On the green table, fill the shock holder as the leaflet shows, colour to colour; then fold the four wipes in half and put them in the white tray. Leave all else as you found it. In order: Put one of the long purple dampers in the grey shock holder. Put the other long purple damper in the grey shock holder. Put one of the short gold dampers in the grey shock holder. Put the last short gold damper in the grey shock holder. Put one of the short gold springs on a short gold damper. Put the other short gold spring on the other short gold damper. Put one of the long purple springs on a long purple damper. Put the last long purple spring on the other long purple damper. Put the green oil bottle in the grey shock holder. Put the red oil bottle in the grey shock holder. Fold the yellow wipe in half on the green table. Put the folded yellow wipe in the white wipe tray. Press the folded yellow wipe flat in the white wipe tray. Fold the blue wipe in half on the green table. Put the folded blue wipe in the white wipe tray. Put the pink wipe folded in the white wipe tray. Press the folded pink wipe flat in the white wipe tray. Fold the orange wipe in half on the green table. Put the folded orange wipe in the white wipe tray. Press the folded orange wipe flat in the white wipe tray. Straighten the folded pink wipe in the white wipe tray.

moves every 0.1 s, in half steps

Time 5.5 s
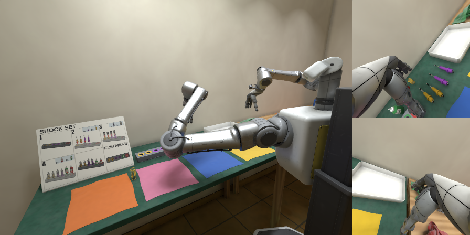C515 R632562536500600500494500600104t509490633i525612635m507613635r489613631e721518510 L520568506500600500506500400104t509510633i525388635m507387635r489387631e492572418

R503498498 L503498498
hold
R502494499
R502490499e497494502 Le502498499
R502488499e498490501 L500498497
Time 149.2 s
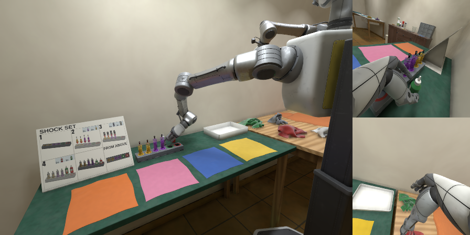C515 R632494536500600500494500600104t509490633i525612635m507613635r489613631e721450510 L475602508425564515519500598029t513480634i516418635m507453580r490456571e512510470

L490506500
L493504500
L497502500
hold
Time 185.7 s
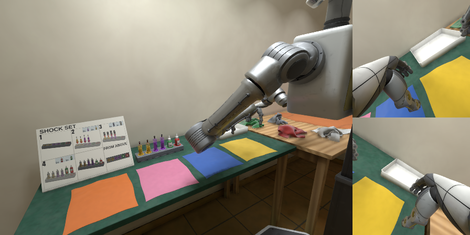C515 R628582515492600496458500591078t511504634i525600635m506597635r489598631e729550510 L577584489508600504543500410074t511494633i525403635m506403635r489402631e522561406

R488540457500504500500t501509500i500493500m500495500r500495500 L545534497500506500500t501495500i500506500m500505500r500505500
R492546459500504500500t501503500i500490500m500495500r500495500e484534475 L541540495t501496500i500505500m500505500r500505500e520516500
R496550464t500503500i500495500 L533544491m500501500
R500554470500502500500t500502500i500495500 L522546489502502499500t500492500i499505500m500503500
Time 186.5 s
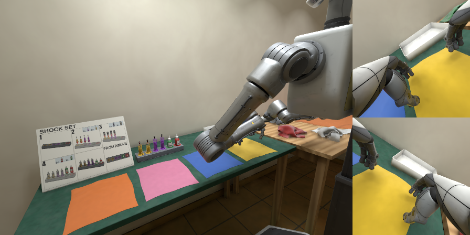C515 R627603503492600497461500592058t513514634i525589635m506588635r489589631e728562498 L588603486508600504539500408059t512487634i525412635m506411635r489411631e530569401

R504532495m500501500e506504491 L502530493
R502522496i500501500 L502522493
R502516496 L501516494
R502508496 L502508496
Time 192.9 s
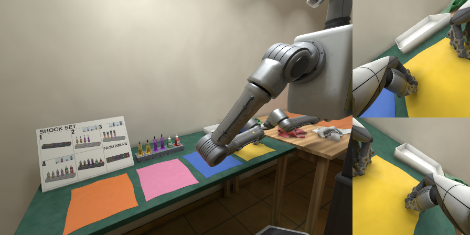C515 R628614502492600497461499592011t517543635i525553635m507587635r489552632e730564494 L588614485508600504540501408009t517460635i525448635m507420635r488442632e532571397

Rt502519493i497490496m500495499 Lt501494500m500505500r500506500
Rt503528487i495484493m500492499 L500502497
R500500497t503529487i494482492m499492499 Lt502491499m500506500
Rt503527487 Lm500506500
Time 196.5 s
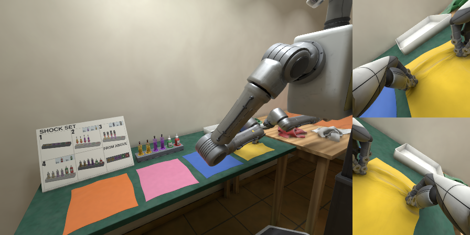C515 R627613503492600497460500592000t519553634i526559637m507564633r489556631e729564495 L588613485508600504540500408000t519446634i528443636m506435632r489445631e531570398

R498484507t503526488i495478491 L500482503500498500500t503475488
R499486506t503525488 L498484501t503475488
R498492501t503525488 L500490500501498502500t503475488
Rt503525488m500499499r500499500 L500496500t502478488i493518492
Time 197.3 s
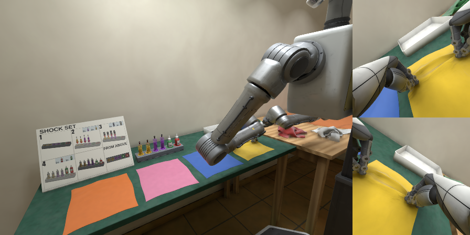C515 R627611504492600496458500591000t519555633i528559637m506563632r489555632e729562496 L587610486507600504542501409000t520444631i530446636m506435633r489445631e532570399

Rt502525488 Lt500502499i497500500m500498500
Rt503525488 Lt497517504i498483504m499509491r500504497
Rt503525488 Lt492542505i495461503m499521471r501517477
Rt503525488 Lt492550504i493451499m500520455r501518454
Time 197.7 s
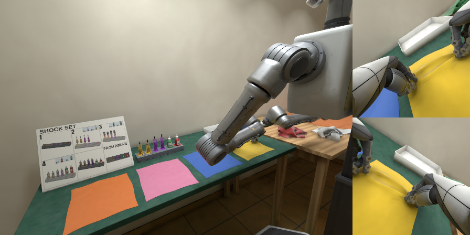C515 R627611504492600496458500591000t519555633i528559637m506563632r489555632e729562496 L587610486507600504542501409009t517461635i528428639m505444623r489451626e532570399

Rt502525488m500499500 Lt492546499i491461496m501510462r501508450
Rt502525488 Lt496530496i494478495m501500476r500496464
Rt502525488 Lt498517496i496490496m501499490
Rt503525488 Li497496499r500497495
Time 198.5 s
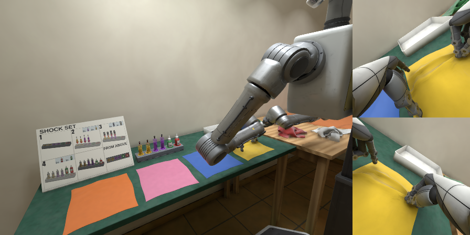C515 R627611504492600496458500591000t519553634i528559637m506560631r489555631e729562496 L587610486507600504542501409074t509511632i517388634m507453580r489457571e532570399

Rt491450503i491547499m499487459r501482454
Rt492449500i493543498m501495462r500492450
Rt495468497m501498477r500504464
Rt497479495i495514496r500506484
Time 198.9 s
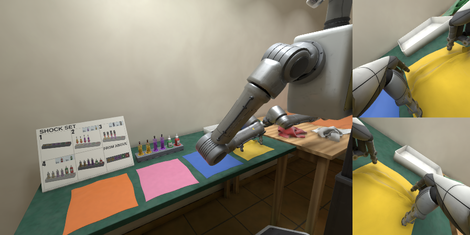C515 R627611504492600496458500591058t510502636i520604637m506548585r489540577e729562496 L587610486507600504542501409073t509510633i516388634m507453580r489457571e532570399

Rm500499495
Rt499493498r500501498
Rm500501498r500501499
Rt501506501i500495501 Lt501495500i500508501
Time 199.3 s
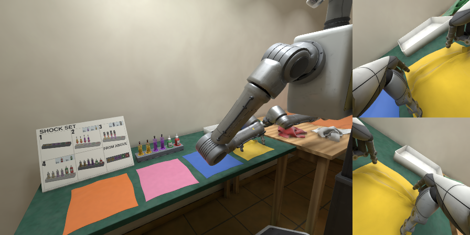C515 R627611504492600496458500591073t509490633i516612634m506547581r489543571e729562496 L587610486507600504542501409073t509510633i516388634m507453580r489457571e532570399

Rt501510501i500492501 Lt501491501i500511501
Rt502512501i500489501 Lt502489501i500513501
Rt502510500i500490500 L502500499t502489500i500511500
Rt502510500i500490500 Lt502489500i500511500
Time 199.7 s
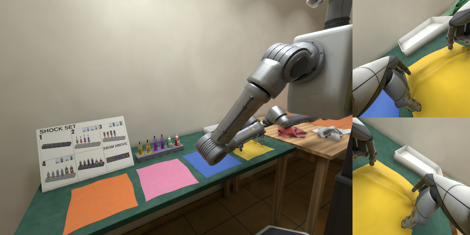C515 R627611504492600496458500591055t511503634i516600636m506547581r489543571e729562496 L587610486507600504542501409055t511498634i516402635m507453580r489457571e532571399

Rt502510500i500489500 Lt502490500i500505500
Rt500503500i500497500m500500499 Lt501496500i500505500
Rt501512500i501488500m500500497r500500498 Lt501496500i500503500
Rt500500499i500499500m501500500r500500501 Lt500499500
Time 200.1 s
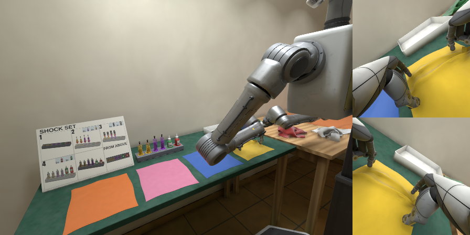C515 R627611504492600496458500591042t512511634i516591636m506547580r489543571e729562496 L588610486507600504542501409042t512490634i516410635m507453580r489457571e532571399

Rt500498500m500500501r500500501 Lt501489499i501511499m500500498r500500498
Rt500498500i500502500r500500501 Lt500499500i500501500m500500501r499500500
Lt500497500i500504500m500500501r499500500
R500500497i500499500 Lt499503500i499495500m500500501r500500501
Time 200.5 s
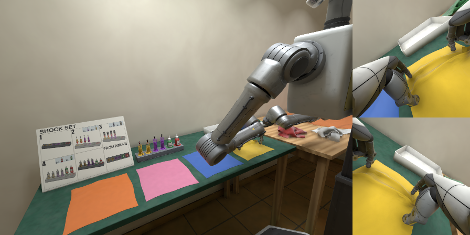C515 R627611504492600496458500591040t512512634i517589636m506547580r489543571e729562496 L588610486507600504542501409035t513485634i517414635m507453580r489457571e532571399

L500500497
R500502497
L499502498
R500502500 L499502498
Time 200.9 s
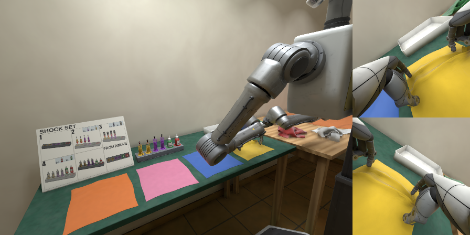C515 R627611504492600496458500591039t512513634i516589636m506547580r489543571e729563496 L587611486507600504542501409038t513487634i516412635m507453580r489457571e532571399

L500502497
R500502497 L502504499
R500502497
L502502499
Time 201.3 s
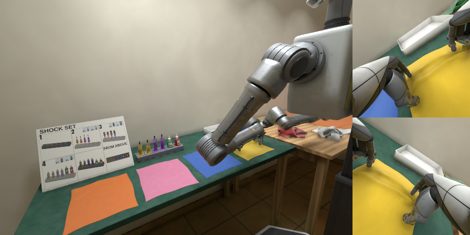C515 R627612504492600496458500591039t512513634i516589636m506547580r489543571e729563496 L587612486507600504542501409038t513487634i516412635m507453580r489457571e532571398

R502502499 L500502497
L500502497
hold
R499500498 L502500499
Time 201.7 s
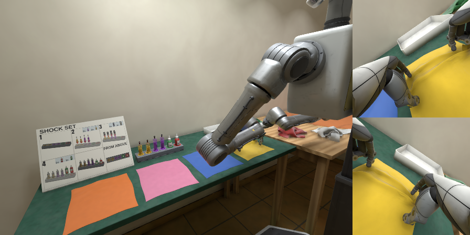C515 R627612504492600496458500591039t512513634i516589636m506547580r489543571e729563496 L587612486507600504542501409038t513487634i516412635m507453580r489457571e532571398

R499502498
L499500498
L499500498
hold
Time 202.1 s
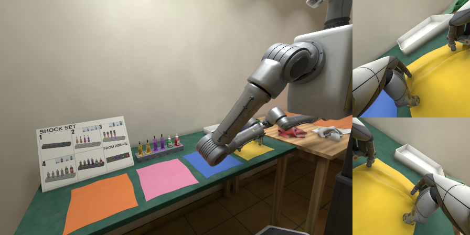C515 R627613504492600496458500591039t512513634i516589636m506547580r489543571e729563496 L587612486507600504542501409038t513487634i516412635m507453580r489457571e532571398

R502498499
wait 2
R500502497 L500504497
R500506497 L500508497499500498500
R500508497 L502508499
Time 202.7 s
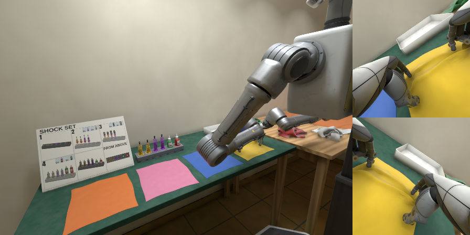C515 R627614504492600496458500591039t512513634i516589636m506547580r489543571e729563495 L587614486508600503542500409038t513487634i516412635m507453580r489457571e532571398

R500506500 L502508499
R500506500 L500508497
R500504497 L500504497
R500504497t500502500i500496500m500500499 L500504497
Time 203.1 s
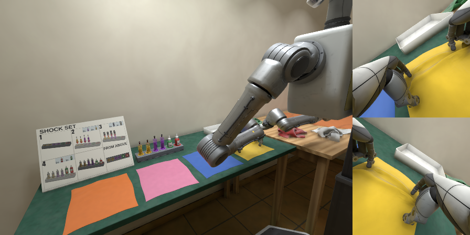C515 R627614504492600496458500591038t512513634i516588636m506547580r489543571e729563495 L588615486508600504542500409038t513486634i516411635m507453580r489457571e533571397

R500504497500502500500t500508499i501489499m500500497r500500497 Li500500501
Rt500514498i501483498e498498504 Lt500501501
R500504497500500500500t501514498i501485498m500500496r500500497
Rt500510499m500500497r500500497
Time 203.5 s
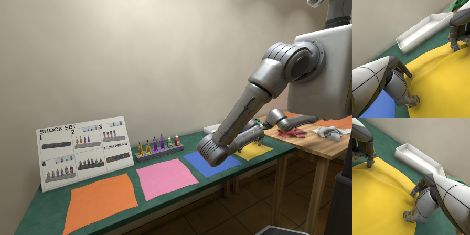C515 R627615504492600496459500591024t514521633i517574634m506547576r489543568e729563495 L588615486508600504542500409038t513486634i516412636m507453580r489457571e533571397

Rt500507500i500498500m500500497r500500497
Rt500507500i500498500m500500497r500500497 Lt500495499i501507499m500500499
Rt501519497i501487497m500500497r500501497 Lt501483497i502519497m500500497r500500497
Rt503532491i503475491m500500497 Lt502469494i503532493m500500496
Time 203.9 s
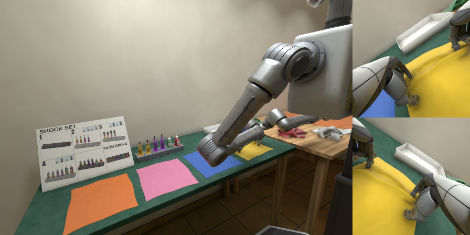C515 R627615504492600496459500591012t515528633i518566632m507547573r489544564e729563495 L588615486508600503542500409028t513481633i517421634m507453578r489456570e533571397

Rt504536489i504473490m500500497r500501498 Lt503464491i504535490r500500497
Rt502524491i503480492m500501497r500501498 Lt503466490i503526491m500500497r500500497
Rt501519493r500501498 Lt501480493i502516494m500500497r500500497
Rt501519492i500483492m500501498r500501498 Lt500482494i502515495m500500497r500500497
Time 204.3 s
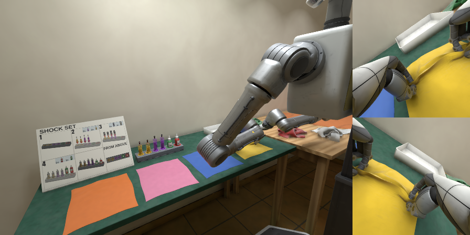C515 R627615504492600496459500591000t517542631i522557631m507548569r489545562e729563495 L588615486508600503542500409000t517459630i519443630m507453574r489456566e533571397

Rt501520492i500482492r500501498 Lt501481493i503516494m500500497r500499497
Rt501520491 Lt501480492i503517493m500500497r500499497
Rt501521491 Lt501479491m500500497r500499497
Rt502523490i502482490 Lt502479491m500500497r500499497
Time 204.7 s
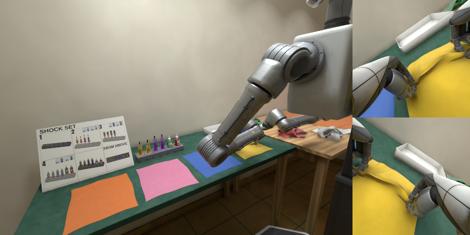C515 R627615504492600497459500591000t517541631i520556631m507548568r489546560e729563495 L588615486508600503542500409000t517459631i520443631m507453571r489455562e533571397

Rt502523490i502481490 Lt501479491m500499497
Rt502524490i503480490 Lt502479491i502517491r500499499
Rt502525489i503479489 Lt502478490i502519490r500499499
Rt503526489i504478489m500500499 Lt502478490m500499499
Rt503527488i505477488 Lt502477489i504520490
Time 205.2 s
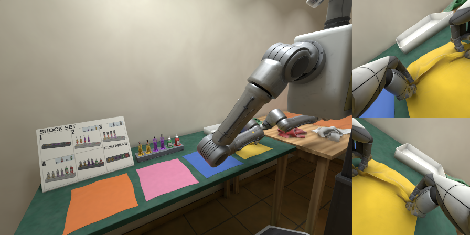C515 R627615504492600497459500591000t517541632i519556632m507548568r489546560e729563495 L588615486508600503542500409000t517458631i519442632m507452568r489454560e533571397

Rt502527488 Lt502477490i504521490
Rt503528487i505476487 Lt502476489i504522489
Rt503528487 Lt502475489i504524489
Rt503528487 Lt503474488i505524488
Rt503529487i505476487 Lt502474488
Rt503529487 Lt503472488i505525487
R502496499t503529487i505475487 L500494497t503472487e494496505
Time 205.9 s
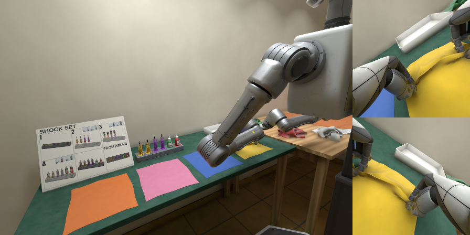C515 R627615504492600497459500591000t517541632i518555632m507548567r489546560e729563495 L588615486508600503542500409000t517459632i518443633m507451567r489454560e533571397

R502488499t503529487 L500486497t503472487e493494508
R502480499t503530486 L500480500t503471487i505526486e495496506
R502474499t503531486i505474486 L499474498t503471487e495496506
R502470499t503531486 L499468498t503471487e494494509
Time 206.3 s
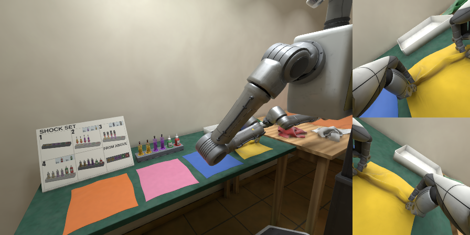C515 R627610504492600497459500591000t517540633i519555633m507548567r489546560e729562496 L587610486508600503542500409000t517458633i519442633m507451567r489454560e532570398

R500464497t503531486 L500464500t503471486i505527485e494494512
R500460500t503532485i505473485 L499460498t503471486e493494515
R500456500499500498500t504532485 L499458498499500498500t503471486e493492518
R498456501496500498500t504532485 L500458500496500498500t503471486
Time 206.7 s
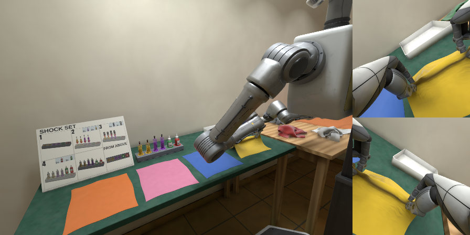C515 R627602504492600496459501591000t517540633i519555633m507548567r489546560e728560499 L587602486509600503542499409000t517458633i518442633m507451567r489454560e530569401

R497456502492500496500t504533485 L498458501493500498500t503471486
R498458504492498496500t504533485i505472485 L498456504492500496500t503471486
R498458507492498496500t504533484 L498456507490498497500t503471486
R495458511492500496500t504533484i506471484 L497458510490498497500t503471486
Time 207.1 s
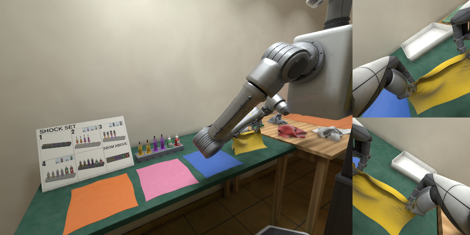C515 R626593506495599489458508590000t517540634i519554634m507548567r489546560e726558504 L587593487511599497542492410000t517458633i518442633m507451567r489454560e530567407

R496458515492500496500t504534484e483474535 L495460511492500496500t503471486e493484538
R497462520492498496500t504535484 L496462518492500496500t503471486e494482539
R496468525492498496500t504535483i506471483 L497466522493498498500t503471486e499484540
R496472525495498496500t504535483 L498472524493498498500t503471486
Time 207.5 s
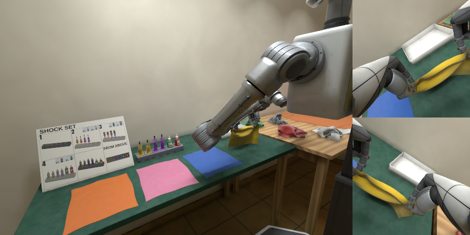C515 R626585510498599483458514589000t517540634i518554634m507548567r489546560e723552510 L586585491514599491542486411000t517458633i518442633m507451567r489454560e529564415

R497478522496498498500t504535483 L498478524495498496500t503471486
R497482522496500498500t504535483 L497482520496498498500t503471486
R497486517t504535483 L499484516497500500500t503471486
R499490508t504535483 Lt503471486
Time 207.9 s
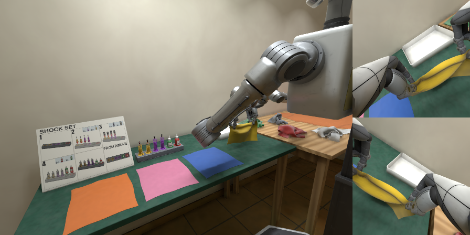C515 R625582515499598481457517589000t517540634i519554634m507548567r489546560e722548514 L586582496516598488543482411000t517458633i518442633m507451567r489454560e530562421

R498496501500500500500t504535483 L500496500t503471486
R500498497t504535483 Lt503471486
Rt504535483 Lt503471486
Rt504535483 Lt503471486
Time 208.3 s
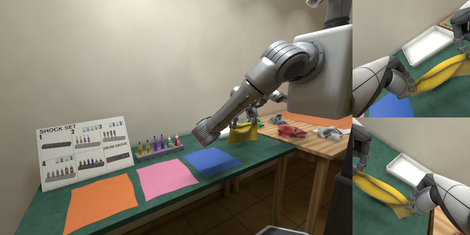C515 R625582515500598481457517589000t517540634i519554634m507548567r489546560e722548514 L586582496516598488543483411000t517458633i518442633m507451567r489454560e530562422

Rt504535483 Lt503471486
Rt504535483 Lt503471486
R500500497t504535483 Lt503471486
Rt504535483 Lt503471486
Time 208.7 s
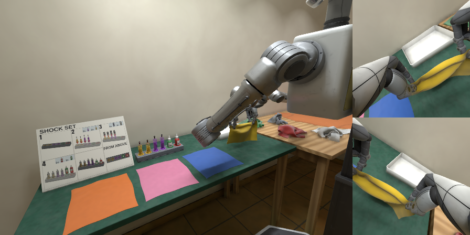C515 R625582515500598481457517589000t517540634i519554634m507548567r489546560e722548514 L586582496516598488543483411000t517458633i518442633m507451567r489454560e530562422

Rt504535483 Lt503471486
Rt504535483 Lt503471486
Rt504535483 Lt503471486
Rt504535483 Lt503471486
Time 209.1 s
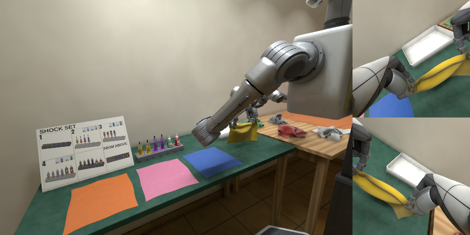C515 R625582515500598481457517589000t517540634i519554634m507548567r489546560e722548514 L586582496516598488543483411000t517458633i518442633m507451567r489454560e530562422

Rt504535483 Lt503471486
Rt504535483 Lt503471486
Rt504535483 Lt503471486
Rt504535483 Lt503471486
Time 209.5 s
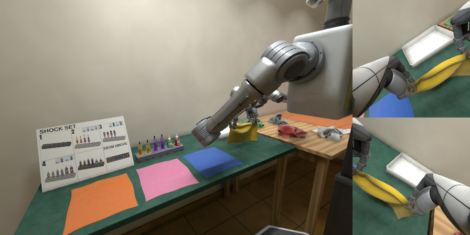C515 R625582515500598481457517589000t517540634i519554634m507548567r489546560e722548514 L586582496516598488543483411000t517458633i518442633m507451567r489454560e530562422

Rt504535483 Lt503471486
Rt504535483 Lt503471486
Rt504535483 Lt503471486
R501500502t504535483 L500498500t503471486
R504500509t504535483 L504498509t503471486
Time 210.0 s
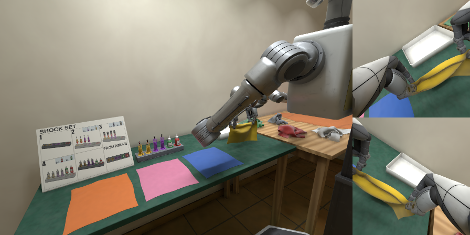C515 R625582516500598481457517589000t517540634i519554634m507548567r489546560e723548514 L586582496516598488543483411000t517458633i518442633m507451567r489454560e530562422

R507498517t504535483 L507500517t503471486
R508498524500498500500t504535483 L508500524500498500500t503471486
R508500529t504535483 L510500527t503471486
R509500533t504535483 L511500532t503471486
